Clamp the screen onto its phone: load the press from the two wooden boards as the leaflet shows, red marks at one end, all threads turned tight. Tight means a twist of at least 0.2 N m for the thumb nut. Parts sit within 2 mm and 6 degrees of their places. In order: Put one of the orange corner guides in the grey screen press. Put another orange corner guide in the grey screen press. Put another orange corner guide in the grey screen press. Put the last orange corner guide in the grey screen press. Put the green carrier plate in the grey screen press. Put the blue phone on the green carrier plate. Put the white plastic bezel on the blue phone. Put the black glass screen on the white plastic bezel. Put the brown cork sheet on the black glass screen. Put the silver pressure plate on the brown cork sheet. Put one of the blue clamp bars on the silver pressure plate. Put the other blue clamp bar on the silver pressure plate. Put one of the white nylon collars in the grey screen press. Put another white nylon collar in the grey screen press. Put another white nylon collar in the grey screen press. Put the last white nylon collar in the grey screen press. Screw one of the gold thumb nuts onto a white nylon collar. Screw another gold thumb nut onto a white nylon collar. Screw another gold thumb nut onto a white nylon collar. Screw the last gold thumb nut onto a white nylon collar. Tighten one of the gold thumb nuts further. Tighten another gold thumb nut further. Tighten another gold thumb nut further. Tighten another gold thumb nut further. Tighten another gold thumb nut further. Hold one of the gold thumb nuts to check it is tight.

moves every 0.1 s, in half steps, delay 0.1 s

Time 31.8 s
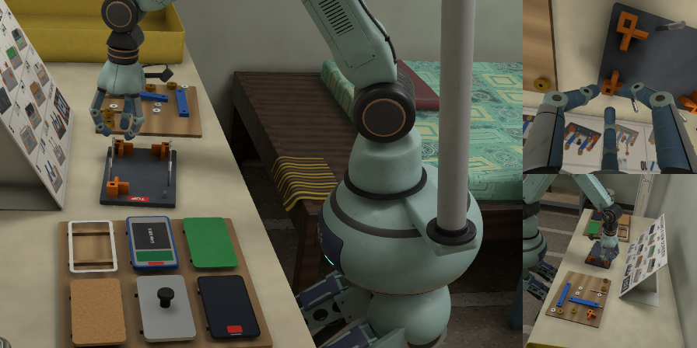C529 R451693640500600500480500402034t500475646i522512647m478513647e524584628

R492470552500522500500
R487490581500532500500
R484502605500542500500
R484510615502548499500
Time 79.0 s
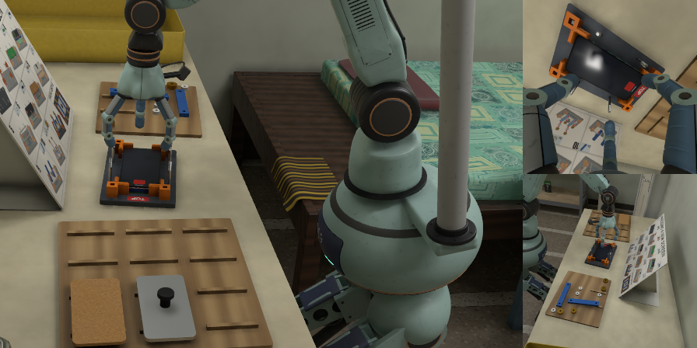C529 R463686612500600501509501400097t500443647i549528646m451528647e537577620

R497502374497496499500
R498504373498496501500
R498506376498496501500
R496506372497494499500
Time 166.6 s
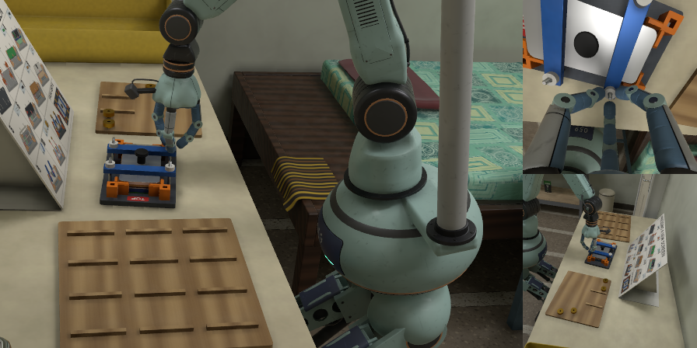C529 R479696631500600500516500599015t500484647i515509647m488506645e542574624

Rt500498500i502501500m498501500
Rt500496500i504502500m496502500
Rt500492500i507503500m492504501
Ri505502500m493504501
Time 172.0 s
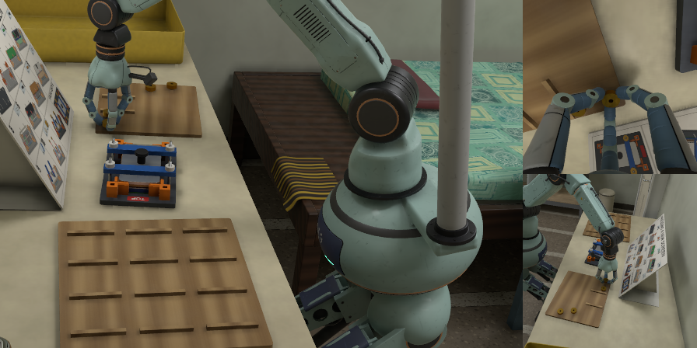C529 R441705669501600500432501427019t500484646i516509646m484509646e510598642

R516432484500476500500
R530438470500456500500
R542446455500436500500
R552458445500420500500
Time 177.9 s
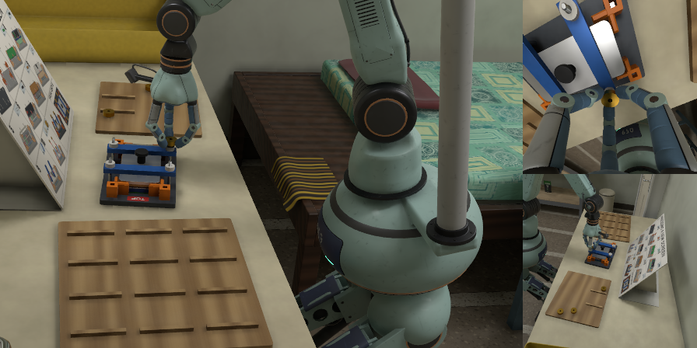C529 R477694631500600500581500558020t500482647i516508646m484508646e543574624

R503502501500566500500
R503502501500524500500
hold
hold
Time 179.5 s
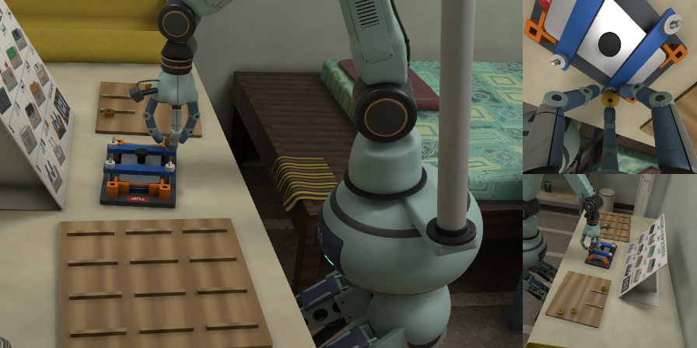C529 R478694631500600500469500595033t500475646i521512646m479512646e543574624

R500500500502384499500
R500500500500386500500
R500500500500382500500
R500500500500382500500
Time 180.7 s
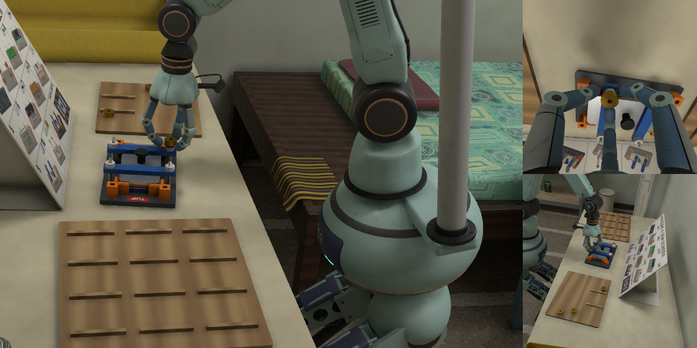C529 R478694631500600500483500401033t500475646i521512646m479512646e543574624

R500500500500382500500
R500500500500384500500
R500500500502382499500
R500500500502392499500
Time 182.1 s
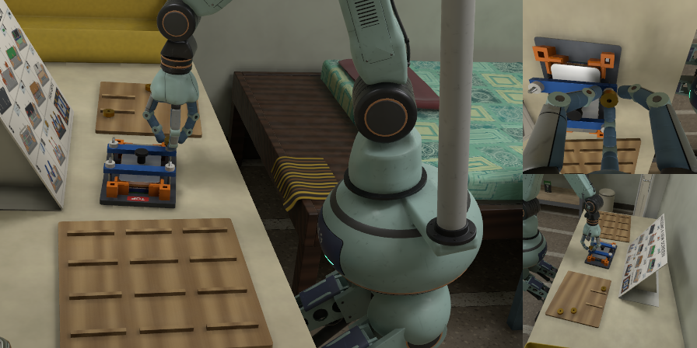C529 R478694631500600500594500465025t500479646i518510647m482510646e543574624

R500500500500560500500t500499500i496498500m499500500
R500500500500596500500t500502499i498499499m502498499
R500502500500614500500t500505498i494498497m506496497
R500502500498616501500t500508497i489495495m511493495
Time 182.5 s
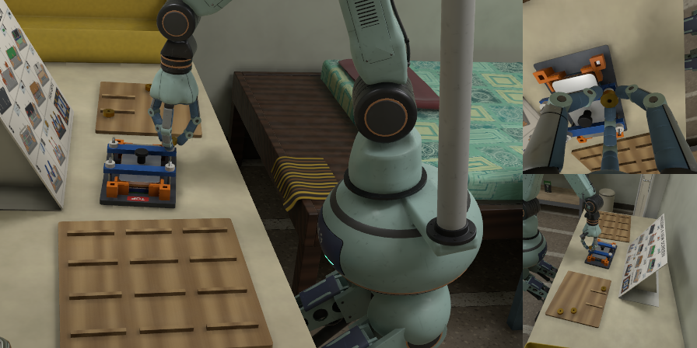C529 R478694631500600500570500429023t500480647i517508647m483510647e543574624

R500500500498616501500t500509496i489494494m511492494
R500500500500618500500
R500500500500618500500
R498500501500616500500
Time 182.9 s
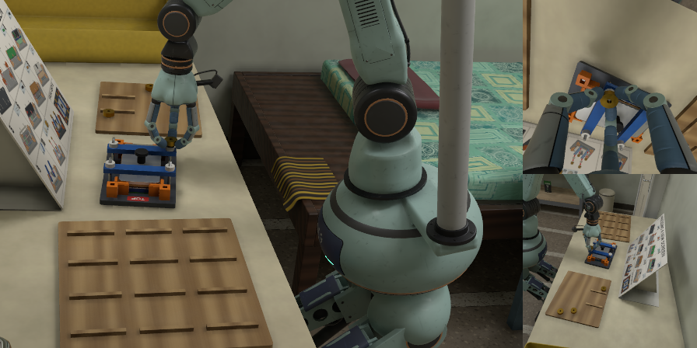C529 R478694631500600500490500401020t500482646i515508646m485511646e543574624

R499500503500616500500
R501500502500616500500
R501500502498618501500
R501500502498616501500m509490495
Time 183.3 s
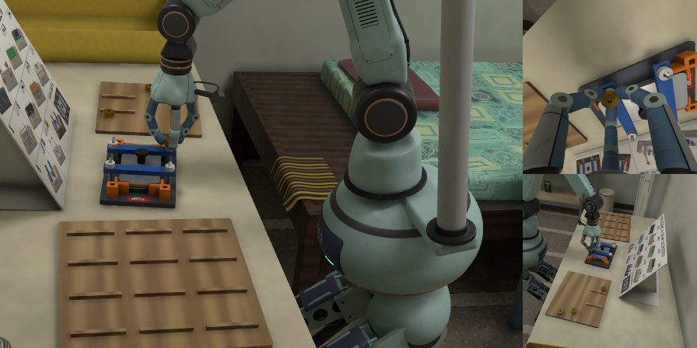C529 R477694631500600500417500444020t500482646i516508646m485511646e543574624

R501500502500614500500
R501500502500614500500
R501500502500616500500
R503500501498618501500
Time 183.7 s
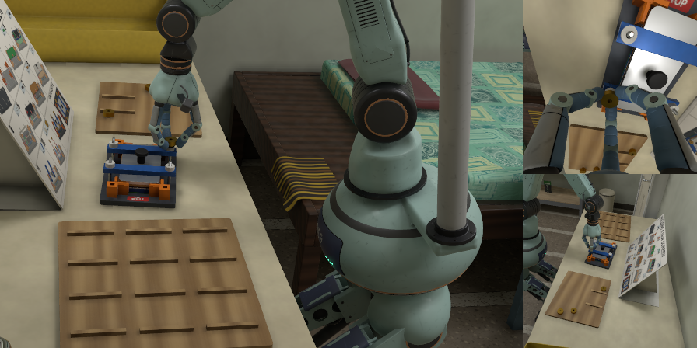C529 R477694631500600500404500529020t500482646i516508646m486511646e543574624

R503500501498616501500t500507497i488496495m508490495
R503500501500618500500
R503500501500616500500
R503500501498616501500
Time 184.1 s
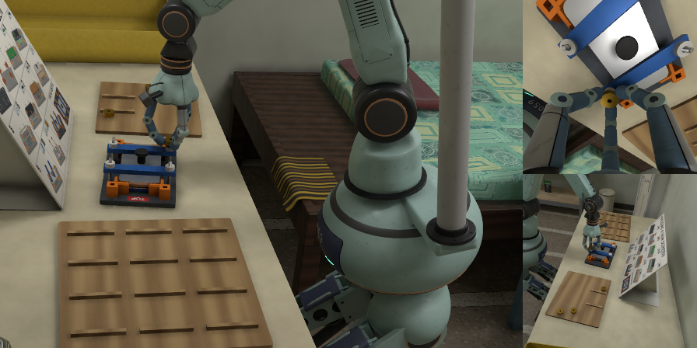C529 R477694631500600500462500593020t500482646i516508646m485510646e543574624

R503500501498616501500
R502500499500616500500
R502500499500614500500
R502500499500618500500
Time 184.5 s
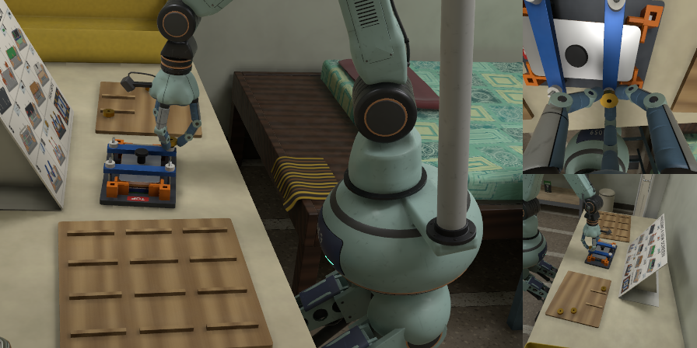C529 R477694631500600500547500588020t500482646i515508646m485510646e543574624

R502500499498616501500
R502500499498608501500
R502500499500568500500
R499500498500522500500t500509497i490495495
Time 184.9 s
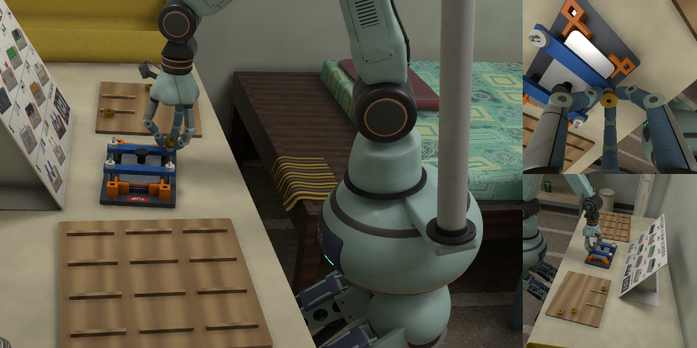C529 R478694631500600500598500522020t500481646i515508646m485509646e543574624

R499500498500504500500
hold
hold
R500500500500492500500t500506497i493496496m507494496
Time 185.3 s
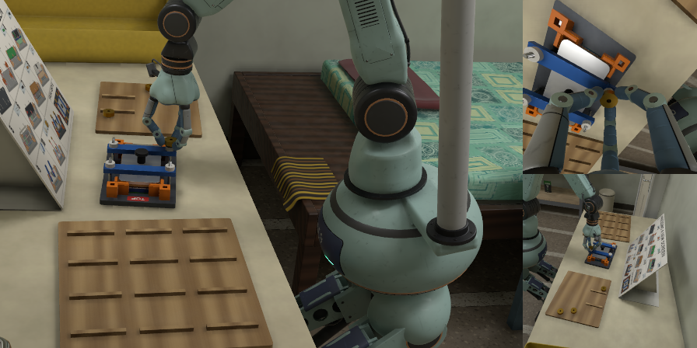C529 R478694631500600500599500511019t500481646i515508646m485509646e543574624

R500500500500478500500t500502499i497499499m502498499
R499500498500440500500t500499500i501500500m499501500
R499500498502402499500t500497500i503501500m498502500
R500500500502386499500t500495500i504502500m496503500
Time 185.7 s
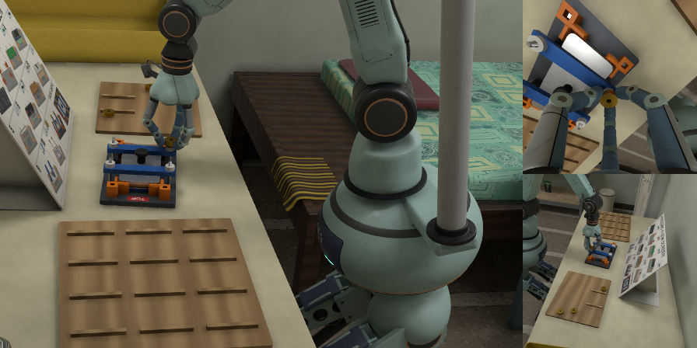C529 R477694631500600500594500533022t500481646i516509647m484510647e543574624

R500500500500384500500
R500500500500382500500t500498500i503502500
R500500500500382500500m498500500
R500500500502382499500i501501500m499500500
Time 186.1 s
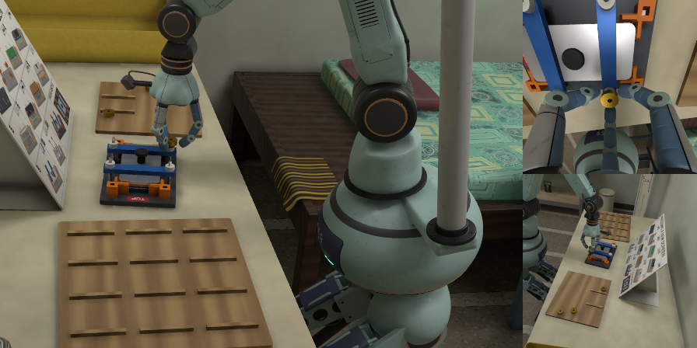C529 R477694631500600500536500593031t500476647i520511647m480512647e543574624

R500500500502384499500m499500500
R500500500499384498500
R500500500499384498500
R500500500500386500500
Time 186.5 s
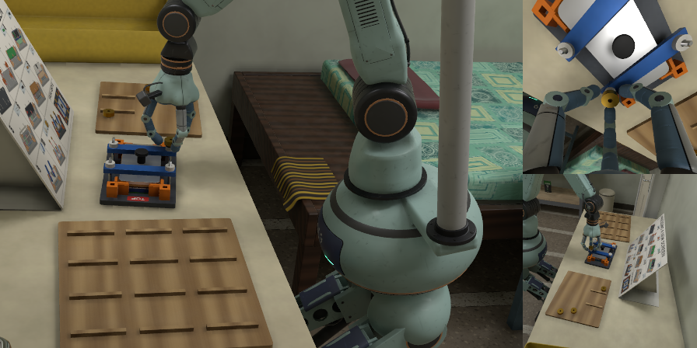C529 R477694631500600500449500586032t500476647i521512647m479512647e543574624

R500500500500384500500
R500500500502384499500
R500500500502382499500
R500500500500386500500
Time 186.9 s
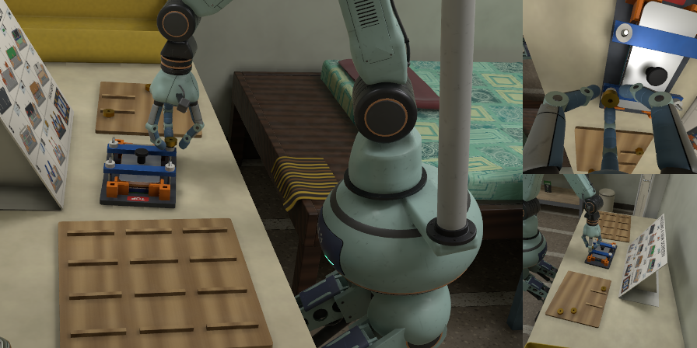C529 R477694631500600500401500515032t500476647i521512647m479512647e543574624

R500500500500384500500
R500500500500384500500
R500500500502384499500
R500500500502384499500
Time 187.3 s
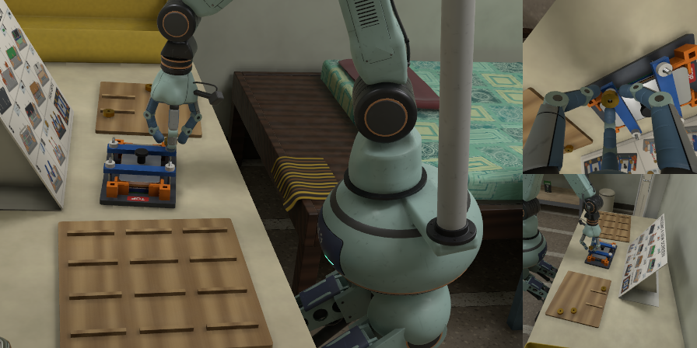C529 R477694631500600500426500433032t500476647i521512647m479512647e543574624

R500500500500384500500
R500500500500384500500
R500500500500384500500
R500500500502384499500
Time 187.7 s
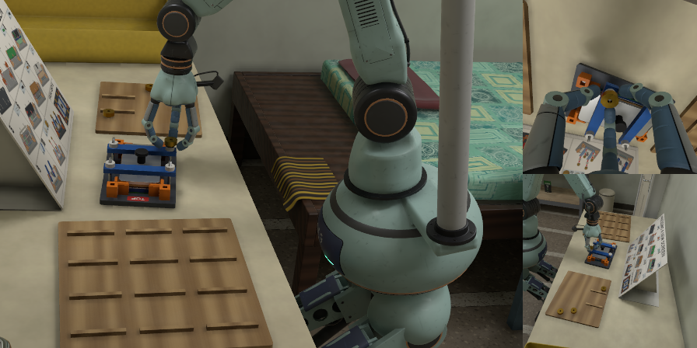C529 R477694631500600500505500400032t500476647i521512647m479512647e543574624

R500500500502384499500
R500500500500384500500
R500500500500394500500
R500500500500432500500
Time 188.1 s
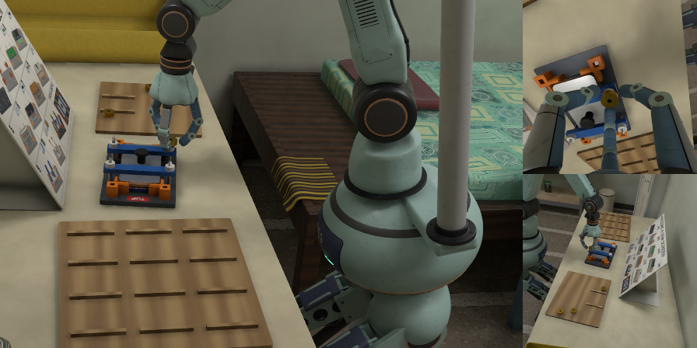C529 R477694631500600500580500440032t500476647i521512647m479512647e542574624

R500500500500476500500
hold
hold
R500500500500504500500t500505500i496498500m504498500
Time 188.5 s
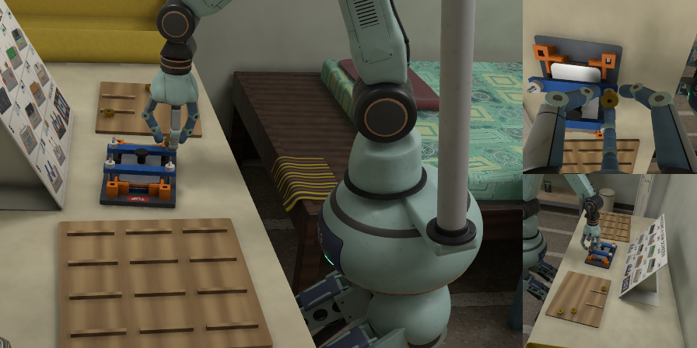C529 R477694631500600500595500468032t500476647i521512647m479512647e542574624

R500500500500506500500
R500500500500510500500t500505500i496498500m504497500
R500500500500522500500t500505500i495498500m504497500
R500500500500560500500t500501500i495498500m504497500
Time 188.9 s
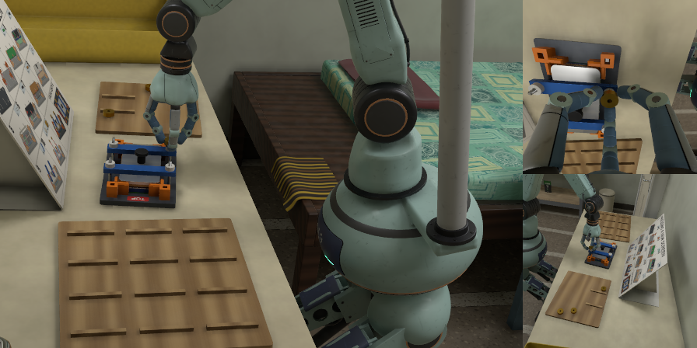C529 R477694631500600500593500463024t500480647i518510647m482510647e542574624

R502500499500596500500t500502499i498499499m502499499
R500500500500612500500t500505498i494497497m506496497
R500500500500614500500t500509496i491495495m509493495
R500500500500618500500t500510495i490494494m510492494
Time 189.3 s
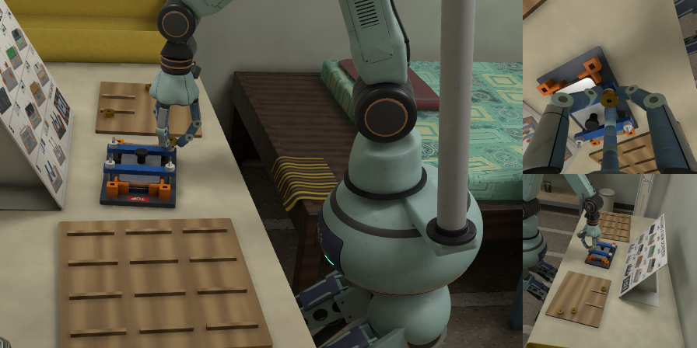C529 R477694631500600500554500416021t500481647i516509647m484510647e543574624

R501500502498614501500
R501500502498614501500t500509496
R500500500500616500500m509491494
R500498500500616500500
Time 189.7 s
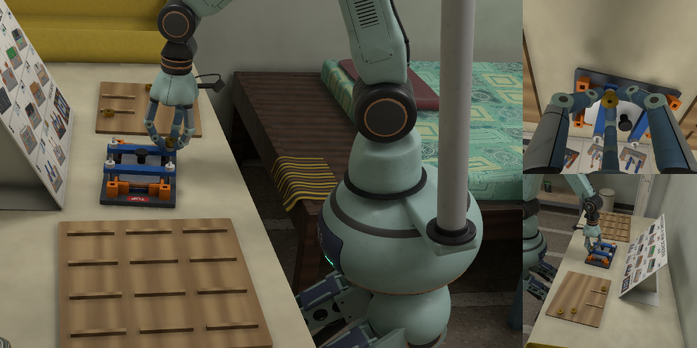C529 R477694631500600500468500405020t500482646i515509646m485510646e543574624

R501498502500616500500
R501500502500618500500
R501500502500618500500
R501498502498616501500
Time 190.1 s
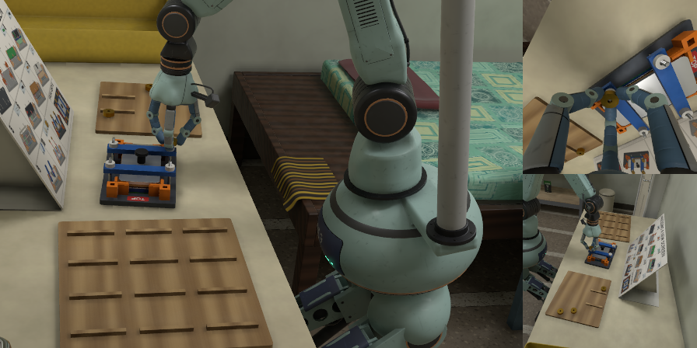C529 R477694631500600500407500464020t500482646i515509646m485510646e542574624

R503498501498614501500
R503500501500616500500
R500500500500618500500i490493495m508490495
R500498500500616500500
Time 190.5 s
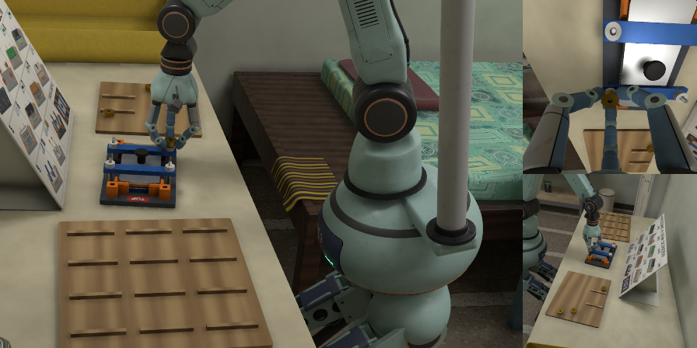C529 R477694631500600500413500550020t500482646i516509646m485510646e542574624

R503498501498616501500
R503500501498618501500
R502500499500618500500
R502498499500618500500
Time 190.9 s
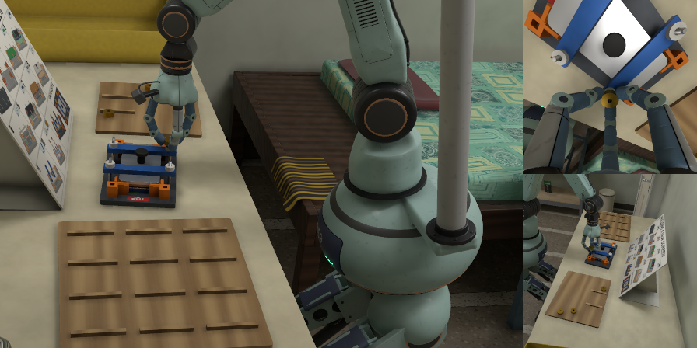C529 R477694631500600500483500599020t500482646i516509646m485510646e542574624

R502498499500618500500
R500500500500618500500
R500500500500616500500i490494495m507490495
R500498500500618500500
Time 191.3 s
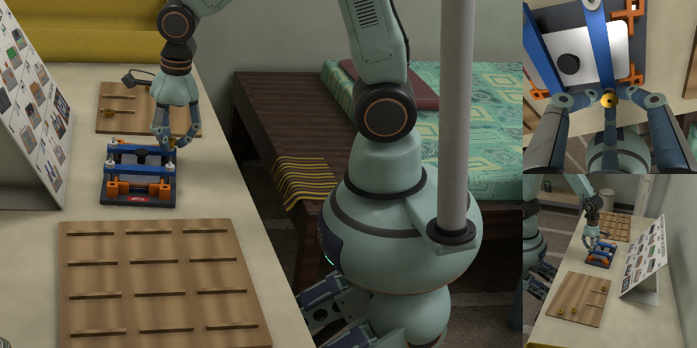C529 R477694631500600500565500576019t500482646i516508646m485510646e542574624

R500498500500606500500
R500500500500568500500
R500500500501524502500
Rt500508497i493495497m506492496
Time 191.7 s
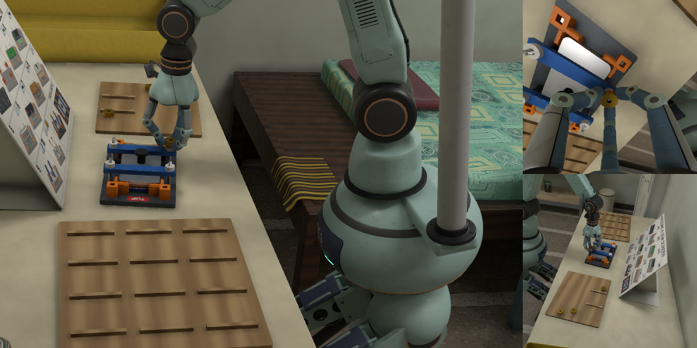C529 R478694631501600500599500513020t500482646i515509646m484509646e542574624

Rt500506498i495496498m505493497
Rt500505498i496497498m503495498
R500498500t500502499i499499499m501498499
Rt500499500i501500500m499500500
Rt500497500i503501500m498501500
Rt500496500i504502500m496502500
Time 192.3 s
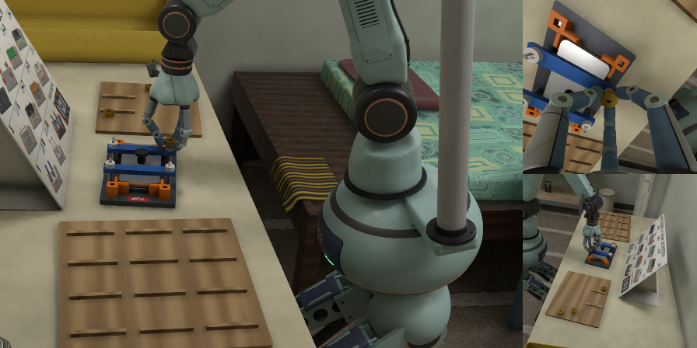C529 R478694631500600500599500510023t500480647i516509647m483510647e543574624

hold
Rt500498500
Ri502501500m499501500
hold
Rt500499500i501501500
R500494500
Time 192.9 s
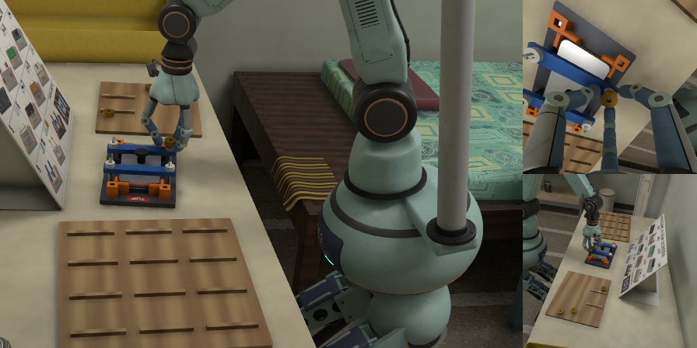C529 R478694631500600500599500511031t500476647i520512646m479512647e543574624

R498474504500496500500
R497456514500488500500
R495460535500468500500
R486474558500446500500
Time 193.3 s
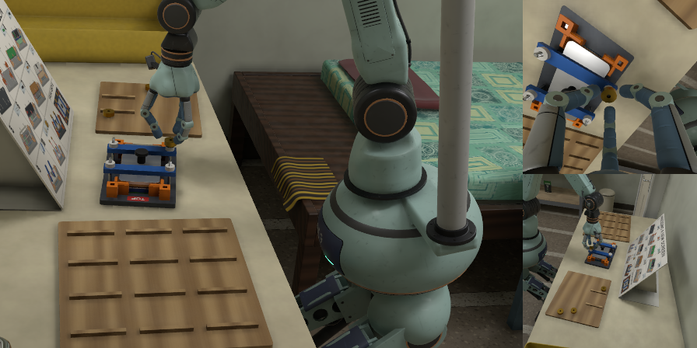C529 R477689632500600500599500515032t500475647i521512647m479512647e546573624

R481490578501428497500
R479500594502414499500
R478504602500408500500
R478506602502406499500
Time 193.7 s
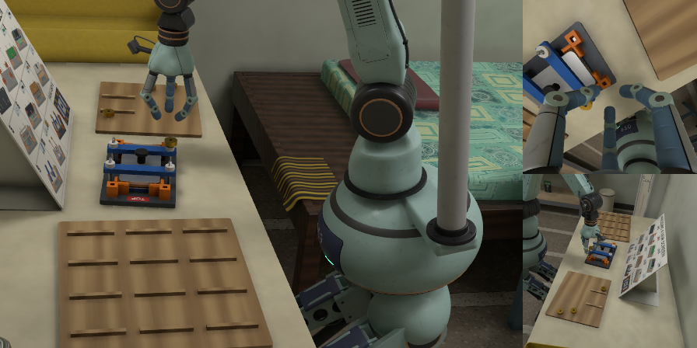C529 R474686648500600500579500562032t500475647i521512647m479512647e542574628

R478510599503406501500
R476510601503404501500
R478512599502406499500
R478514602502404499500
